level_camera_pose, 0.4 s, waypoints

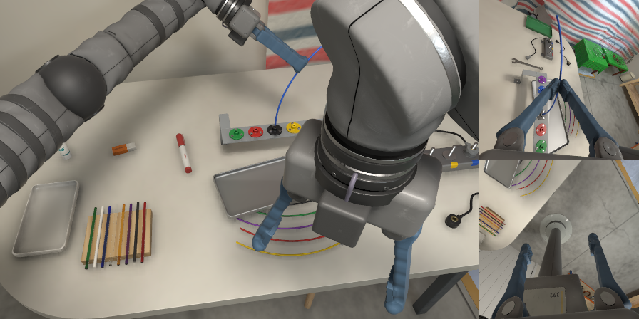R 82 345 168, 0 100 0, 88 0 -47, 124. L 117 433 657, 79 55 -27, -6 -37 -93, 0. Camera 1510, -1 74 67, 100 2 0
R520586292500600500588500453124 L529608414579555473494463407000

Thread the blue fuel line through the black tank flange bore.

L529608415579555474498460409000
